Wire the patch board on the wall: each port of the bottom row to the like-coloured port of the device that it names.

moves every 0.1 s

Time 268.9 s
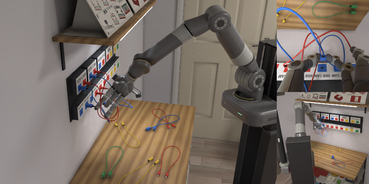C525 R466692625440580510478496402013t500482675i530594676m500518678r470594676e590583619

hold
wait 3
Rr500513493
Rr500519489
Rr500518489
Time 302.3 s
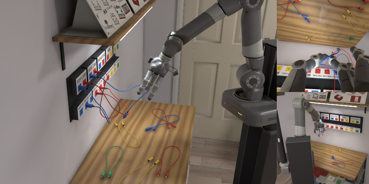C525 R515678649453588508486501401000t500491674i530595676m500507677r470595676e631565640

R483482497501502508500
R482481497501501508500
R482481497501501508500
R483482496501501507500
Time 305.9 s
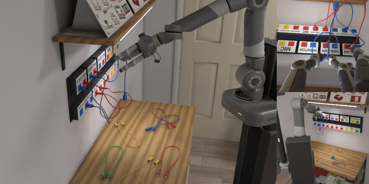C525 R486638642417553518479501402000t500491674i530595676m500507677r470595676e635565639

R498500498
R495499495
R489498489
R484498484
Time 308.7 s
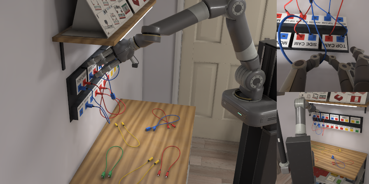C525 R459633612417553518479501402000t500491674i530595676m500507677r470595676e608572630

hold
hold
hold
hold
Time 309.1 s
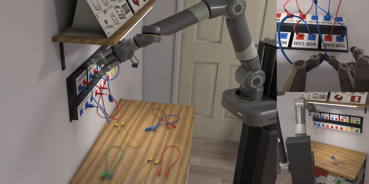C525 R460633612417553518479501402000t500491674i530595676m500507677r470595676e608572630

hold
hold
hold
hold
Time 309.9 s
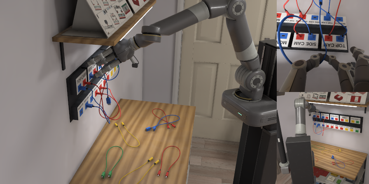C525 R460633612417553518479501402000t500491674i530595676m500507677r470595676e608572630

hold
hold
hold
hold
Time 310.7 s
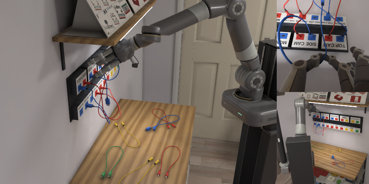C525 R460633612417553518479501402000t500491674i530595676m500507677r470595676e608572630

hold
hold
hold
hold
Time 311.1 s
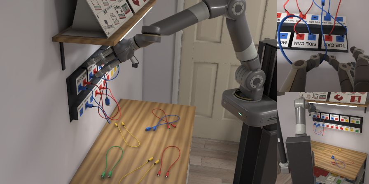C525 R460633612417553518479500402000t500491674i530595676m500507677r470595676e608572630

R502500501
R506501501
R515502502
R524503503
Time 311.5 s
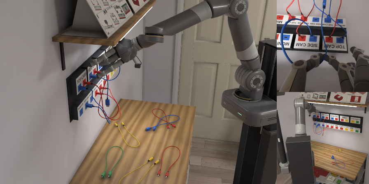C525 R463634613417553518479501402000t500491674i530595676m500507677r470595676e611571630

R531503504
R534505505
R534505505
R534505505
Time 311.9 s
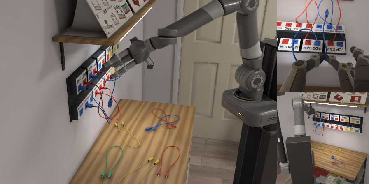C525 R479636615417552518479500402000t500491674i530595676m500507677r470595676e623567633

R534505505
R534505505
R533506504
R531508504500500498500
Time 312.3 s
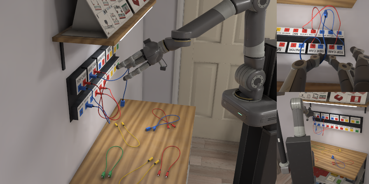C525 R494638617417552518479500402000t500491674i530595676m500507677r470595676e636565636

R527512505499500497500
R523516505499501496500
R517522504499501495500
R512527502499500493500
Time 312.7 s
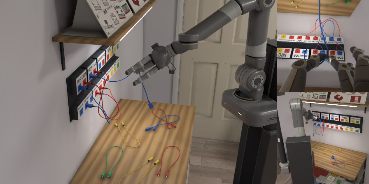C525 R503646619420557517479500402000t500491674i530595676m500507677r470595676e642564638

R508532503499500492500
R505535503498500491500
R504536503498500491500
R504536503498500491500
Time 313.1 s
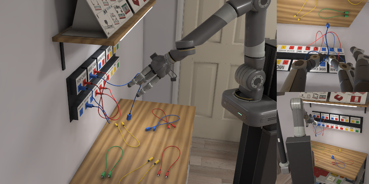C525 R506662620428568516479501402000t500491674i530595676m500507677r470595676e637565637

R504536502498500491500
R504535502498500491500
R503534502498500491500
R502533502498500492500
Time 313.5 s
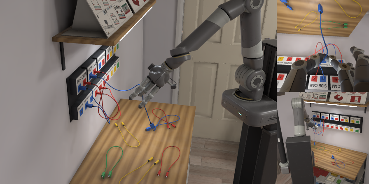C525 R507675621437576514479501402000t500491674i530595676m500507677r470595676e628566635

R501530502498500493500
R500526502499500494500
R498521502499500495500
R496519501499500496500
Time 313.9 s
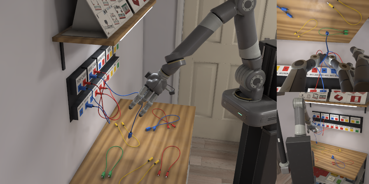C525 R507688621445582512479501402000t500491674i530595676m500507677r470595676e619568633

R495517501499500496500
R496516501499500496500
R496516501499500497500
R495516501499500497500
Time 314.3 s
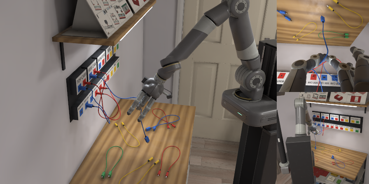C525 R505696622449585511479500402000t500491674i530595676m500507677r470595676e612570632

R495516501499500497500
R496517501499500497500
R496516501499500497500
R496515502499500497500
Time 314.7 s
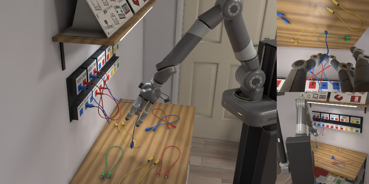C525 R503703622453588510479500402000t500491674i530595676m500507677r470595676e605573632

R496513501500500497500
R497511500500500498500
R498507500
hold
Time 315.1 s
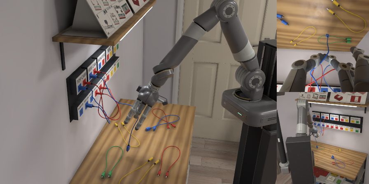C525 R502707622456589510478501402000t500491674i530595676m500507677r470595676e600575632

R500500501
hold
hold
hold
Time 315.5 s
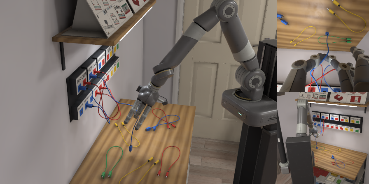C525 R502707623456589510479501402000t500491674i530595676m500507677r470595676e600575632

hold
hold
hold
hold
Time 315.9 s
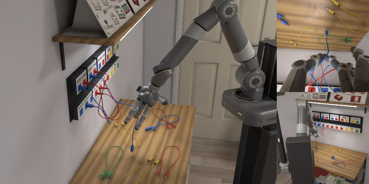C525 R502707623456589510479501402000t500491674i530595676m500507677r470595676e600575632

hold
hold
R501500500
R503501499
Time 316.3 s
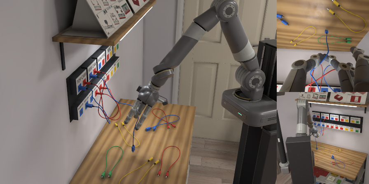C525 R502708623456589510479501402000t500491674i530595676m500507677r470595676e600575632

R507501498
R511501497
R514501497
R515503497
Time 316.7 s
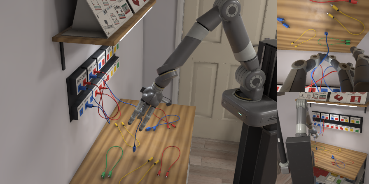C525 R507708622455589510478500402000t500491674i530595676m500507677r470595676e603574631

R514503497
R513504497
R510505498
R506508499
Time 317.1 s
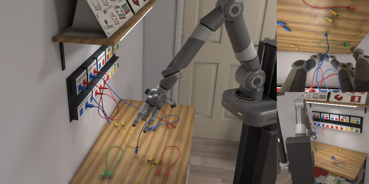C525 R512710620455589510479500402000t500491674i530595676m500507677r470595676e605573629

R502510500
R499511500500500499500
R494510501
R489509503
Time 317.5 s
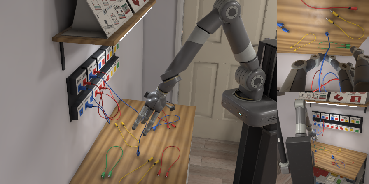C525 R511715621456589510479501402000t500491674i530595676m500507677r470595676e602575627

R486508504
R485508503
R485508503
R485508504
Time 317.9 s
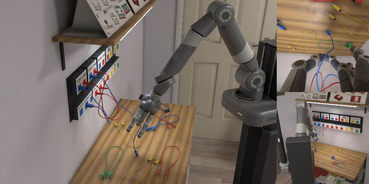C525 R504719622456589510479501402000t500491674i530595676m500507677r470595676e595579627

R485507504
R487506503
R491504501
R496502500
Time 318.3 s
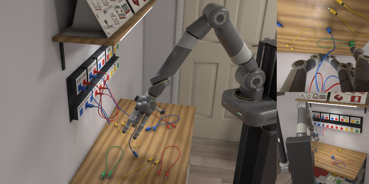C525 R499721623456589510478501402000t500491674i530595676m500507677r470595676e590582628

hold
hold
R500500500
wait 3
Rt500523487i500504498m500464476r500504498
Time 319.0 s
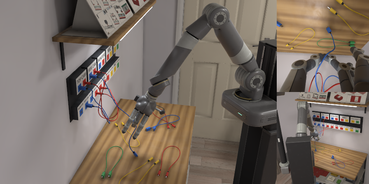C525 R499721623456589510479501402000t500491674i530595676m500507677r470595676e590582628

Rt500505496i500515492m500487491r500517491
Rt500487501i500525485m500511500r500517491
Rt500483501i500521487m500518501r500520487
Ri500515490r500515489
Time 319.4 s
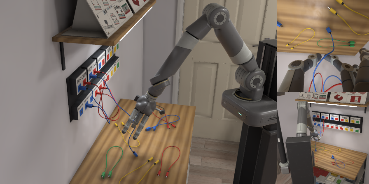C525 R499721623456589510479501402014t500480675i530618663m500517677r470614666e590582628

Rt500490501i500509493r500512490
Rr500508493
hold
hold
hold
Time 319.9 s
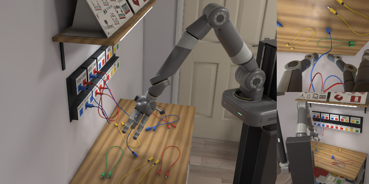C525 R499721623456589510479501402028t500474676i530625657m500525678r470624657e590582628

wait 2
R501499500
R503499500
R507496499
R512493497
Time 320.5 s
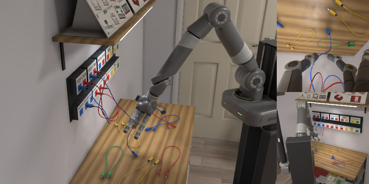C525 R501720623456589510479501402028t500474676i530625657m500525678r470624657e592581627

R518491496
R521491496
R522490495
R522490495
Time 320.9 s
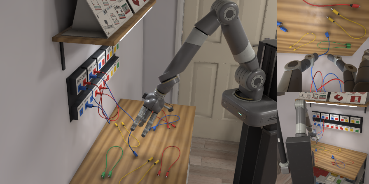C525 R511716621456589510479500402028t500473676i530625657m500525678r470624657e599576626

R520491496
R517492497500500500500
R512494498
R507497498
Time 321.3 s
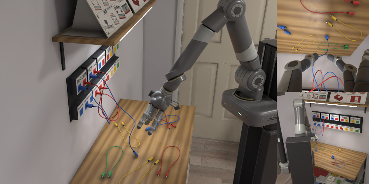C525 R517712619455589510479500402028t500473676i530625657m500525678r470624657e607573627

R503499499
hold
hold
R502502499498503500500t500497500m500503500
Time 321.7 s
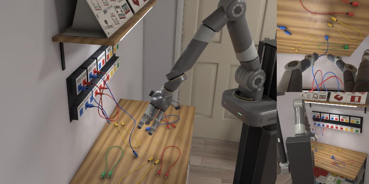C525 R518712619456589510479500402028t500473676i530625657m500525678r470624657e607573627

R505504498495508500500
R511508496489519501500
R517512494484530501500m500501500
R521515492480537501500
